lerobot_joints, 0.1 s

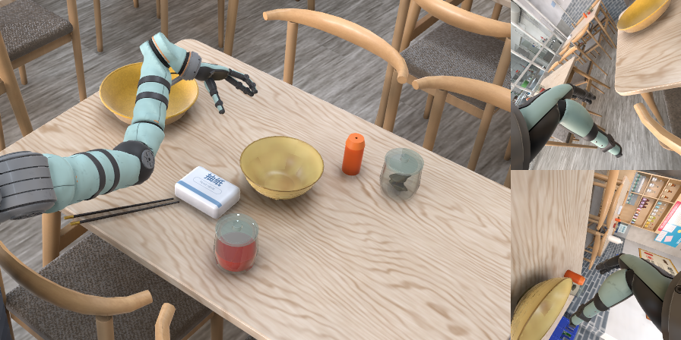R joints 56 43 6 62 6 -118 38, 554 -623 161, -61 -61 -51, 71 -71 0, 81, tips 13 -11 103, 18 89 104, 4 90 105. L joints 120 32 -92 126 97 -104 156, 404 -30 142, 0 0 -100, -100 0 0, 81, tips 13 10 103, 18 -89 104, 3 -90 105. Torso joints 158. Camera -914 -529 1258, 74 -8 -66, -5 -100 5
{"right_j1.pos": 56.5, "right_j2.pos": 43.0, "right_j3.pos": 5.5, "right_j4.pos": 62.2, "right_j5.pos": 6.3, "right_j6.pos": -118.1, "right_j7.pos": 38.4, "right_grip.pos": 100, "right_thumb_x.pos": 13.0, "right_thumb_y.pos": -10.6, "right_thumb_z.pos": 103.3, "right_index_x.pos": 17.8, "right_index_y.pos": 89.0, "right_index_z.pos": 104.3, "right_middle_x.pos": 3.5, "right_middle_y.pos": 89.9, "right_middle_z.pos": 105.2, "left_j1.pos": 120.1, "left_j2.pos": 32.0, "left_j3.pos": -91.9, "left_j4.pos": 126.0, "left_j5.pos": 97.3, "left_j6.pos": -104.4, "left_j7.pos": 156.5, "left_grip.pos": 100, "left_thumb_x.pos": 12.8, "left_thumb_y.pos": 10.3, "left_thumb_z.pos": 103.3, "left_index_x.pos": 17.8, "left_index_y.pos": -89.1, "left_index_z.pos": 104.2, "left_middle_x.pos": 3.4, "left_middle_y.pos": -89.6, "left_middle_z.pos": 105.2, "t1.pos": 158.3}

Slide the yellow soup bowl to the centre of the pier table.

{"done": true}
